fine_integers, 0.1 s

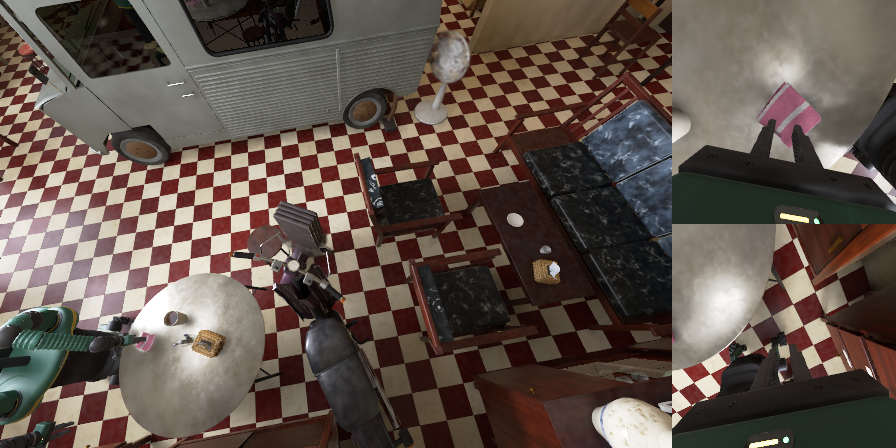R 404 -265 797, 0 0 -100, -1 -100 0, 20. L 505 135 657, 3 3 -100, -93 -36 -4, 29. Base. Camera 1788 309 2235, -9 39 -92, 99 8 -6
40398,-26469,79677,-31398,182,33,2031,50467,13495,65711,-25581,17465,-67,2938,0,0,0

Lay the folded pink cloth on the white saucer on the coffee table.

40384,-26449,79691,-31410,181,26,2031,50324,12624,66070,-26874,15233,-50,2938,3,2,0
